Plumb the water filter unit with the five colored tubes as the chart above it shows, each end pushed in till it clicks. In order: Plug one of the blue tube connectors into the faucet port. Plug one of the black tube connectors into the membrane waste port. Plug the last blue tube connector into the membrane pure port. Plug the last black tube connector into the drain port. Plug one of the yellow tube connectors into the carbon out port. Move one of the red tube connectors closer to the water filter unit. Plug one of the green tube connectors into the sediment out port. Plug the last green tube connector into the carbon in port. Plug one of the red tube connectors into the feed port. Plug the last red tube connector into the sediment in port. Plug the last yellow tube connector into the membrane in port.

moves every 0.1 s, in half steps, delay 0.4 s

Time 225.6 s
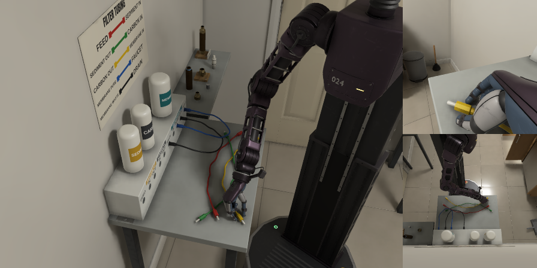C542 R534757430527584453413500451011t513522604i513556605m505537562r492534556l482533550e559682514

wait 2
Rt499505500i500494500
Rt499505500i500494500
Rt499502499i500497499
Rt501511496i502489495m500500499r500500499l500500499
Rt502521491i504479490m500500497r500500497l501500498
Rt502527488i505475487
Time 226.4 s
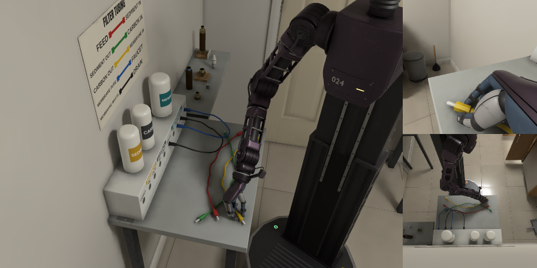C542 R534757430527584452413500451005t513526605i513551606m505537562r492534556l482533550e559682514

Ri505476488m500500497l501500498
Rm500500497r500500498l501500498
Rt502525489r500500498
R502502498m500500497r500500498l500500498
hold
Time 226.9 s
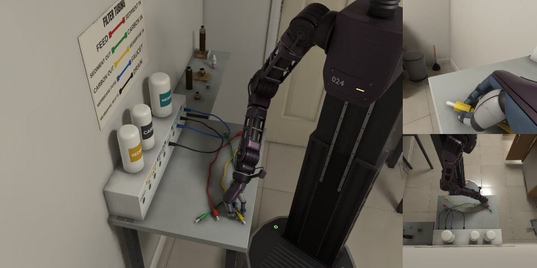C542 R534757430527584453413500451002t514528604i513549605m505537559r492534553l483533548e559682514

R502492498500504500500t501523491i504478490m500500498r500500498l500500498
R500478500500510498500t502525489i505476488m500500498r500500498
R496462504500518498500t502522491i504479490m500500498r500500498l500501498
R491450511502526496500t501514495i502486494m500500498r500501498
R493456512502524498500t501511496i502489496m500501498
R496476506502514498500l500501499
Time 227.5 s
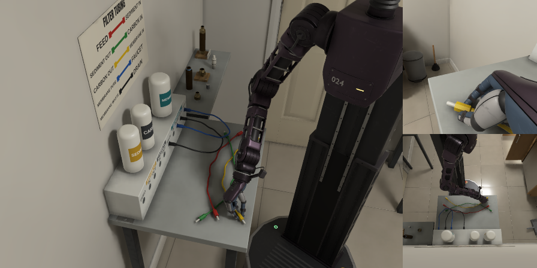C542 R534756430526584452412501453003t513528604i514549605m505537555r492534550l482533545e560682515

Rr500501499
hold
Rl500501500
Rt502511497r499501499
hold
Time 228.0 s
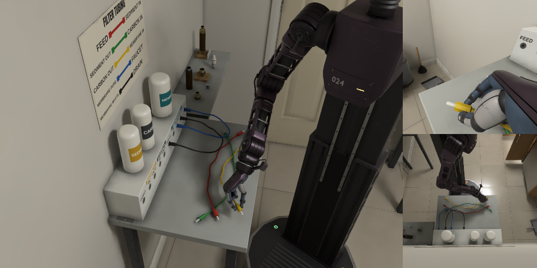C542 R533747433520584449405503468004t513528604i514550605m505538552r492535548l482534543e565681520

hold
R502502498
hold
hold
hold
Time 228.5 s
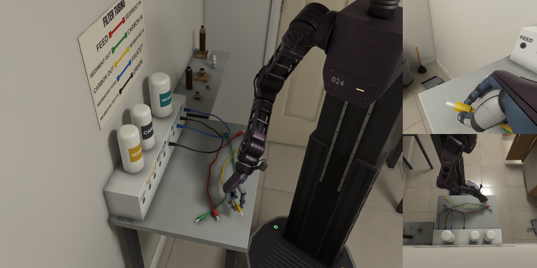C542 R533748432520584449405503468004t513527604i514550605m505538552r491536547l482535543e565681520

R489482513500520498500
R478464526502540496500
R472462536502550494500
R471470540501550492500t503515495i502486495
R467478542499550492500t503517494i503483494
R465484542500550494500t503520492i503481492e543506489
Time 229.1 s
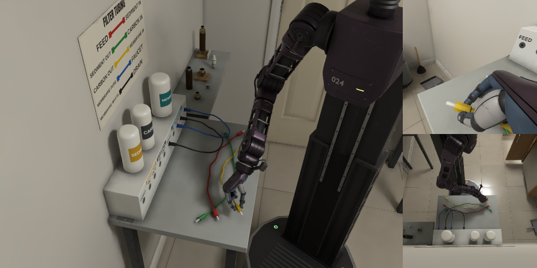C542 R532747433518584449404504472004t513527604i514550605m505538552r491536547l482535543e567681520

R465488542500550494500t503522491i503478490
R465490542499550492500t504520492i501480491
R465490542499550492500t505521492i502478490e527510476
R465492542498552494500t504519493i503482492e507508484
R465494540498552494500t503517493i503484493e495506486
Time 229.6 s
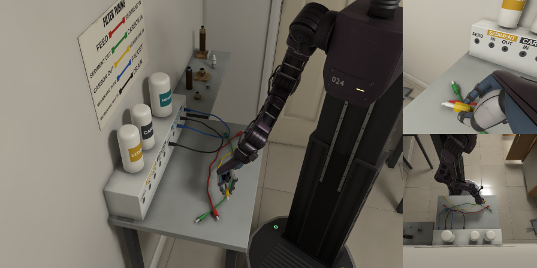C542 R522739445498583445403511520003t513528604i516550606m505538552r491536547l482535543e582683519

R463494541498550494500t502512496i502489496e487506489
R463494541496550496500
R463496541496550496500
R465498540496550496500t501513496i502487495
R465500540496550496500t502515495i503484494
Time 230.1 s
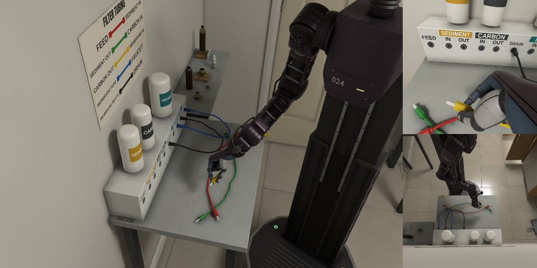C542 R513737455481583447419517556003t514528604i513550605m505538552r491536547l482535543e584684516

R465500540494550496500t502513496i502487495
R463502541494550496500t501512496i501489496
R463502541494550498500
R461504541494550498500
R458506539494550498500t502513496i502487495e461506462
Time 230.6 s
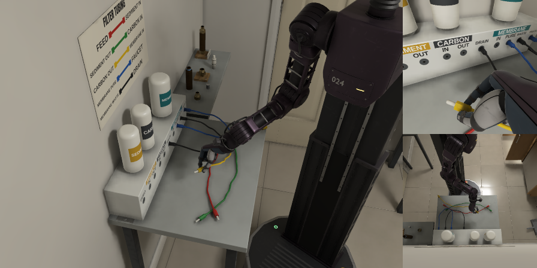C542 R503736467463582456451523584004t514528604i514550605m505538552r491536547l482535543e584688507

R456508537494550500500t502511496i502488496
R456510531494544500500
R460512525496538500500t502514495i502486495
R465512518498528500500t503517494i503483493
R473512512498520500500t502514495i502485494
